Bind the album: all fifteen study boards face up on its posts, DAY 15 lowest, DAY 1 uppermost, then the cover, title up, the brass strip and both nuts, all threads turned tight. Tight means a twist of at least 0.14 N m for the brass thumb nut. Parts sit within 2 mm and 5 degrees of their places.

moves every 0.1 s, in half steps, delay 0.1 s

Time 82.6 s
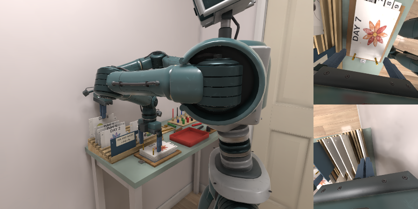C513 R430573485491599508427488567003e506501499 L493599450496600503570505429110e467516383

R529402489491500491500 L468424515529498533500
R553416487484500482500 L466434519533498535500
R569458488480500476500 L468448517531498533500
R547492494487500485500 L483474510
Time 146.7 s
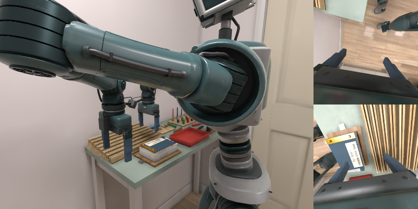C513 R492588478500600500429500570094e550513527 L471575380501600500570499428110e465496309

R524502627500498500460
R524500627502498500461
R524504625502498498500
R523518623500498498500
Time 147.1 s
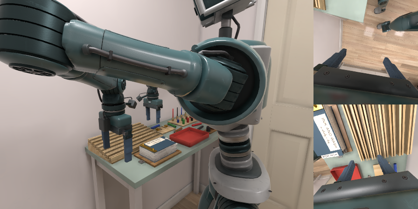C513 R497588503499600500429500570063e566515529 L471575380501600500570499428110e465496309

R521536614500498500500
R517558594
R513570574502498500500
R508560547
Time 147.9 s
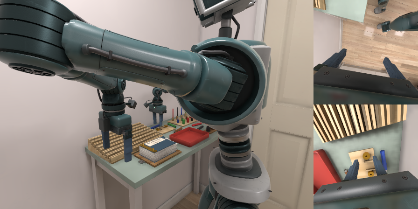C513 R503606535500600500427500569042e571518528 L471575380500600500570499428110e465496309

hold
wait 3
R498514500
R496530502
R496534502
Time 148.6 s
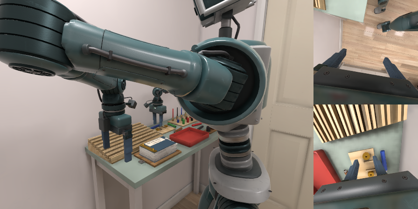C513 R503608535500600500427500569042e570519528 L471575380500600500570499428110e465496309

R498530500e482500502
R500524500
R498516502500500500478
hold
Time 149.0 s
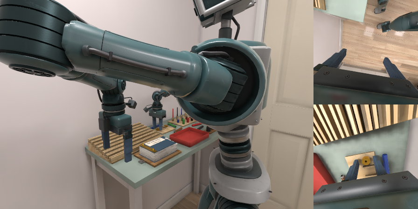C513 R502613535500600500427500569042e567519529 L471575380500600500570499428110e465497309

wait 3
R500500500
R500500500500500500492
hold
R500496498
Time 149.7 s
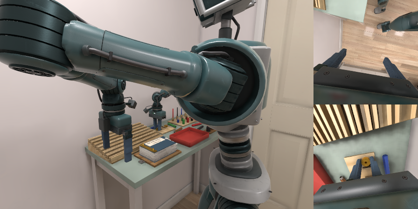C513 R502614535500600500427500569025e566519529 L471575380500600500570499428110e465497309

R500472498500498500500
R499444494500492500500
R496418474500474500500
R491404451500452500500
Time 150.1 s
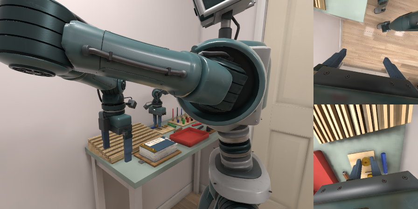C513 R502603532500600500421500562025e571518528 L471575380500600500570499428110e465497309

R486414430500430500500
R485436420500418498500
R484464414498414498500
R482488412498412498500e464492501
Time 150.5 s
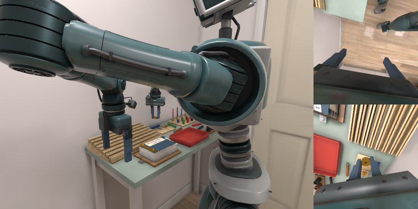C513 R499589515500600500400500508025e571516528 L471575380500600500570499428110e465497309

R482498412500410498500e456490500
R482500412500410500500e452492500
R484500412498412500500e448492497
R484500414498412498500e438490494
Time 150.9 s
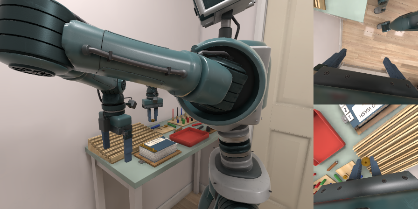C513 R495588496500600501418500443025e560514529 L471575380500600500570499428110e465497309

R484500414500410500500e433492490
R486500410500410500500e431492488
R488500411498412498500e427494483
R490500411498412498500e424496477
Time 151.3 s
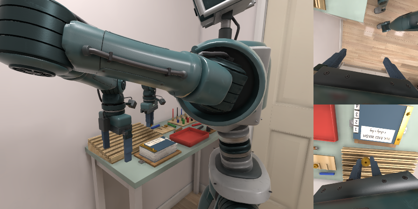C513 R492588479500600501465501406025e549512527 L471575380500600500570499428110e465497309

R494500411500412500500e422494471
R498500409500410500500e425492469
R509502408498410500500e427494463
R517502409500412500500
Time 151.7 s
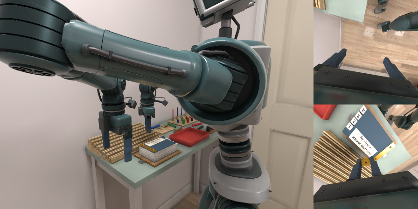C513 R492589456500600500540500408025e527511519 L471575380501600500570499428110e465496309

R522506414500420500500
R523514424500430498500
R517518445500448498500
R511518467498468500500
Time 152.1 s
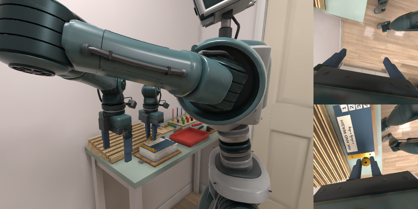C513 R496591440500600501581500441025e514512509 L471575380500600500570499428110e465496309

R505512484498486500500
hold
hold
hold
hold
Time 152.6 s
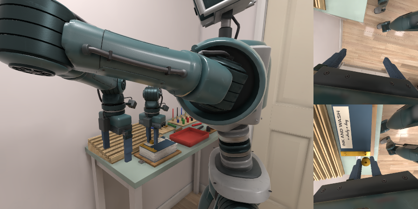C513 R497593438500600500585500447025e512513508 L471575380500600500570499428110e465496309

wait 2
R503508506
R507518511
R507522509
R502522504
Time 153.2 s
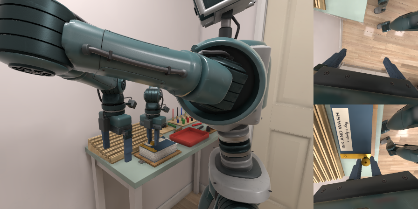C513 R498596439500600500585500447025e513515509 L471575380500600500570499428110e465496309

R500520502
R500516500
R500514500
R500512500
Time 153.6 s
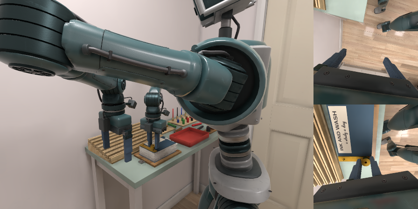C513 R498600440500600500584500446025e513518509 L471575380500600500570499428110e465496309

hold
R500502500
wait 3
R500502500500548502500
R500502500500594502500e504514502
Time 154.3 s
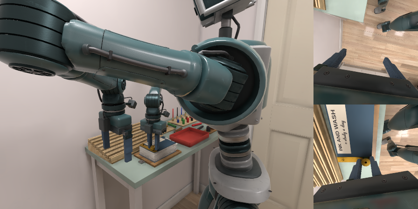C513 R498600440500600500582500443025e513519509 L471575380500600500570499428110e465496309

R500502500500612502500
R500502502500614502500
R500502502500616502500 L500500500
R500502502500614502500
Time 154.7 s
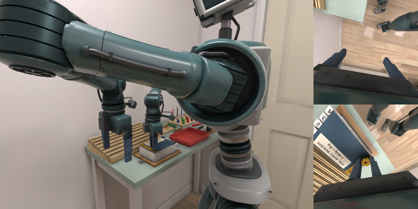C513 R498601439500600500513500401025e515524510 L471575380500600500570499428110e465497309

R500502502500616502500
R500502502500614502500
R500502502500614502500e510520505
R500502504500616502500
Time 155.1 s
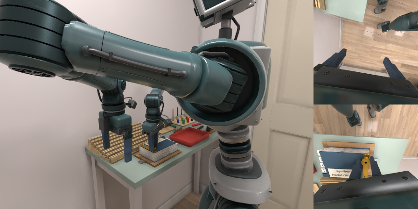C513 R498601439500600500434500425025e517529511 L471575380500600500570499428110e465497309

R500502504500614502500
R502502502500614502500
R502502502500616502500
R502502502500614502500e510522501
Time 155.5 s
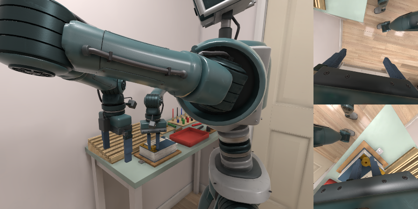C513 R498601439500600500400500501025e519535511 L471575380501600500570499428110e465497309

R502502502500614502500
R502502502500616502500
R502502502500616502500
R504502502500614502500e510520499
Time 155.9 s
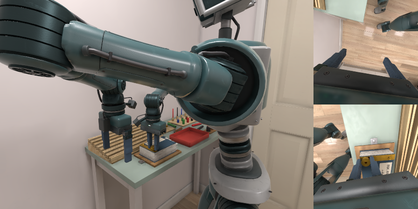C513 R498601439500600500435500576025e522540511 L471575380501600500570499428110e465497309

R504500502500614500500
R502502502500614500500
R502500502500614502500
R502500500500614502500
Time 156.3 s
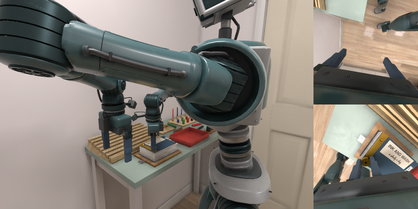C513 R498601439500600500515500599025e524545511 L471575380500600500570499428110e465497309

R502500500500614500500
R502500500500614500500e511522495
R502500500500612502500
R502502500500596502511
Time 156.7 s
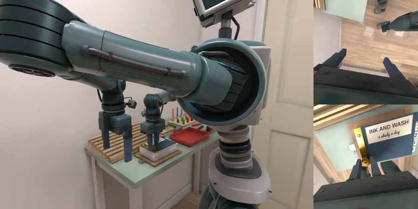C513 R498601440500600500585500553025e527550509 L471575380500600500570499428110e465496309

R502500500500518500500
R500500500500432500500
R498500500500392498500
R500500500500384498500
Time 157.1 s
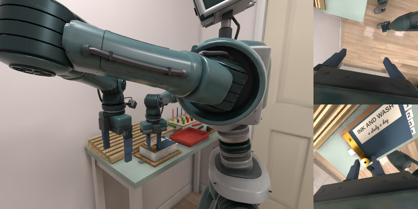C513 R498601440500600500581500559036e526549510 L471575380500600500570499428110e465496309

R500500500500386498500e485470507
R500500500500384498500
R498498500500384498500
R500498500500386498500
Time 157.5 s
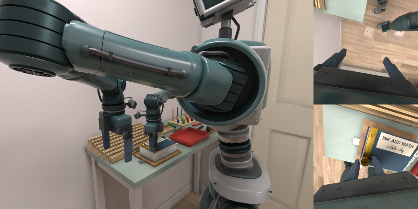C513 R498601440500600500507500600036e523543511 L471575380500600500570499428110e465497309

R500500500500384498500e487470505
R500500500500384498500
R500500498500386498500
R500500498500384498500
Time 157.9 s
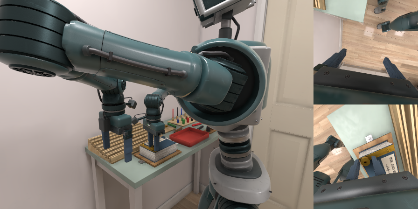C513 R498601440500600500428500570036e521537511 L471575380500600500570499428110e465497309

R500500500500384498500
R500500500500386498500
R500500500500386498500e488470499
R500500500500384498500
